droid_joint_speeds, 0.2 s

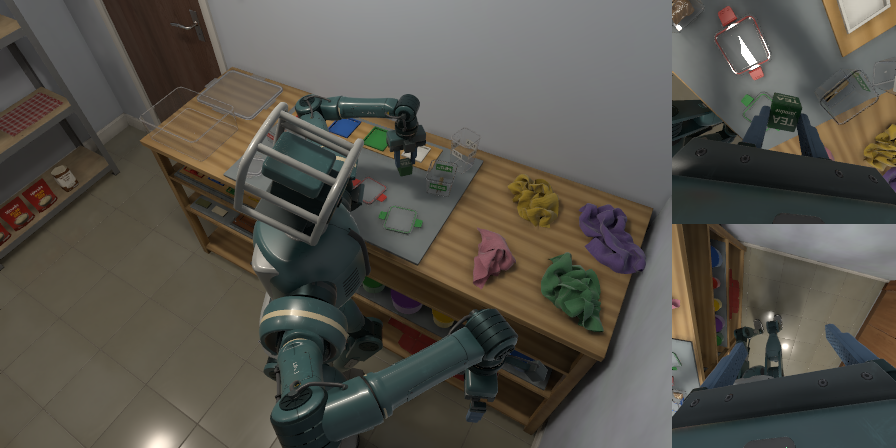R joints -16 134 35 105 -47 89 -146, 384 -289 368, 0 0 -100, 0 -100 0, 110. L joints 97 115 -86 127 -86 100 -58, 231 475 190, 0 0 -100, 94 33 0, 39. Torso joints 422. Base. Camera 253 -624 1254, -15 61 -78, 99 14 -9

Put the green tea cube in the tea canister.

[0.01, 0.00, 0.00, 0.00, 0.00, 0.00, 0.00, 0.00, -0.09, -0.57, 0.12, -0.88, -0.05, 0.06, -0.58, 0.66, 0.000, 0.000, 0.000, 0.00]
